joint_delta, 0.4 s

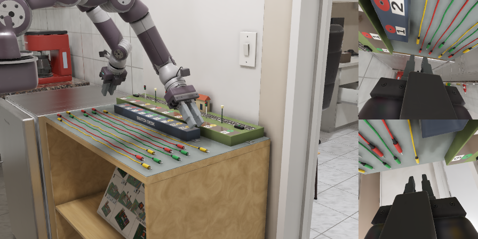R joints -3 66 17 65 -60 53 -41, 546 -317 87, 2 -69 -72, 100 2 0, 21. L joints -11 62 15 71 -47 52 -42, 527 233 101, -2 59 -81, -100 -2 1, 21. Torso joints 849. Base. Camera -167 -1174 408, 58 77 -27, 80 -61 -1

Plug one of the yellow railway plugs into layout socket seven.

R499483512502502501498500 L500485509501502503496500 T465 B500500500
